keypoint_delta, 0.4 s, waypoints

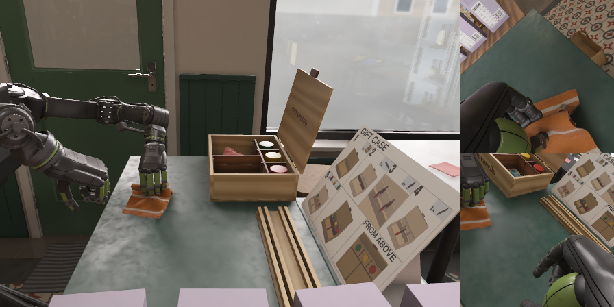R -270 364 595, -9 98 16, 87 0 49, 19, tips 15 23 124, 15 71 126, 6 44 74, -10 41 66, -22 39 59. L -223 503 904, 0 100 -1, -6 1 100, 0, tips 16 -41 122, 21 -57 125, 4 -56 125, -12 -53 122, -27 -55 109. Base. Camera 1347, 1 38 92, 100 -4 0

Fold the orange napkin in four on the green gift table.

R500500500496500498504500502t500499500i500500500m500500500r500500500l501500500 L505474493495498511496500520t501489497i499508498m501504498r500502500l500501500 B500500500
